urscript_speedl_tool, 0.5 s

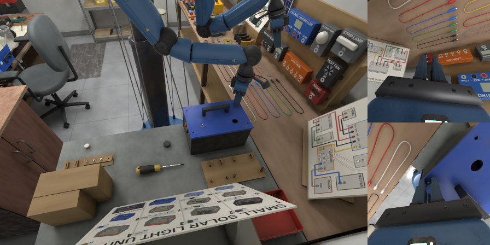R 240 569 607, 0 100 0, -43 0 -90, 15. L 435 410 825, 35 93 -13, 33 0 94, 16. Base. Camera 726, -1 76 64, 100 1 0

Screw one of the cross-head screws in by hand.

speedl(in_tool([0.001, 0.000, 0.001, 0.00, 0.00, -0.01]), a=5) # right
rq_move(254) # right
speedl(in_tool([0.000, 0.000, 0.000, 0.00, 0.00, 0.00]), a=5) # left
rq_move(213) # left
set_base([0.000, 0.000, 0.000])
